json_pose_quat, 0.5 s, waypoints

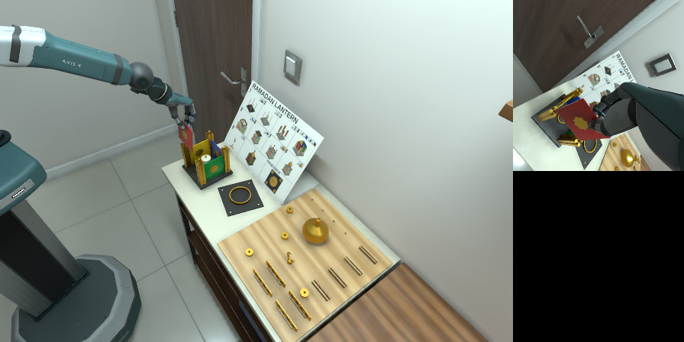R 369 576 262, 17 -11 -98, 23 97 -7, 0, tips 15 39 124, 24 54 125, 6 52 126. Base. Camera 1017 2 943, -36 58 -73, 83 55 3
{"arm": {"position": [0.369, 0.576, 0.262], "rotation": [0.092, 0.110, 0.989, -0.043], "gripper": 0.000, "thumb": [0.015, 0.039, 0.124], "index": [0.024, 0.054, 0.125], "middle": [0.006, 0.052, 0.126]}, "base": [0.000, 0.000, 0.000]}

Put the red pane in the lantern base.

{"arm": {"position": [0.382, 0.577, 0.158], "rotation": [0.107, 0.113, 0.988, -0.018], "thumb": [0.014, 0.047, 0.121], "index": [0.023, 0.050, 0.124], "middle": [0.006, 0.047, 0.123]}, "base": [0.000, 0.000, 0.001]}
